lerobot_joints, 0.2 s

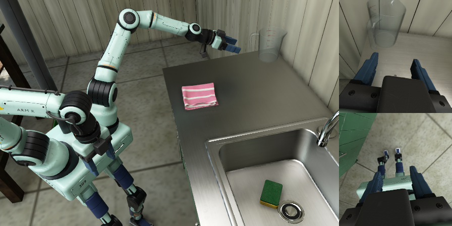R joints -31 0 0 111 -20 76 36, 275 -99 1092, 0 0 -100, 0 -100 0, 59. L joints 117 34 71 88 16 2 -62, 282 764 1031, 70 56 -45, 63 -78 0, 71. Torso joints 330. Camera 792 -337 1733, -50 54 -68, 80 59 -12
{"right_j1.pos": -31.3, "right_j2.pos": 0.3, "right_j3.pos": -0.2, "right_j4.pos": 111.2, "right_j5.pos": -20.3, "right_j6.pos": 75.5, "right_j7.pos": 36.4, "right_grip.pos": 63, "left_j1.pos": 116.6, "left_j2.pos": 34.4, "left_j3.pos": 71.4, "left_j4.pos": 87.5, "left_j5.pos": 16.3, "left_j6.pos": 2.0, "left_j7.pos": -61.7, "left_grip.pos": 76, "t1.pos": 329.6}

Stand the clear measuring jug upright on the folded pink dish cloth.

{"right_j1.pos": -31.3, "right_j2.pos": 0.3, "right_j3.pos": -0.2, "right_j4.pos": 111.2, "right_j5.pos": -20.3, "right_j6.pos": 75.5, "right_j7.pos": 36.4, "right_grip.pos": 63, "left_j1.pos": 115.5, "left_j2.pos": 54.0, "left_j3.pos": 83.4, "left_j4.pos": 75.5, "left_j5.pos": 6.3, "left_j6.pos": 1.9, "left_j7.pos": -72.2, "left_grip.pos": 76, "t1.pos": 329.5}
